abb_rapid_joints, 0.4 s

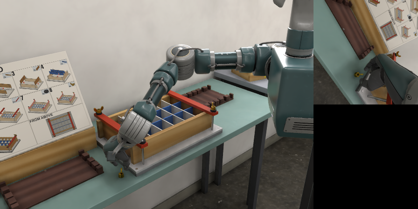R joints 91 -5 -109 73 62 -93 98, 574 99 25, -10 -25 -96, 93 -38 0, 16, tips 15 25 124, 15 68 125, 6 44 74, -10 40 66, -21 39 60. Torso joints 639. Base. Camera 275 926 660, 18 -88 -43, -98 -19 -3
MoveAbsJ [90.9,-4.7,-109.1,72.9,62.4,-92.8,98.3], vmax, fine, tool0;
g_MoveTo 16.2;
Set_thumb [15.2,24.8,124.2];
Set_index [15.1,68.2,125.2];
Set_middle [6.3,43.7,74.1];
Set_ring [-10.0,39.9,66.2];
Set_little [-21.5,38.8,59.8];
Set_torso [638.8];
Set_base [0.0,0.0,0.0];

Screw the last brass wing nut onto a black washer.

MoveAbsJ [86.1,-3.5,-103.6,72.7,55.7,-96.2,96.2], vmax, fine, tool0;
Set_thumb [15.4,24.8,124.2];
Set_index [15.3,68.4,124.8];
Set_middle [6.2,43.7,74.5];
Set_ring [-10.1,40.4,66.1];
Set_little [-21.1,39.3,59.7];
Set_torso [643.2];
Set_base [0.0,-0.1,0.0];
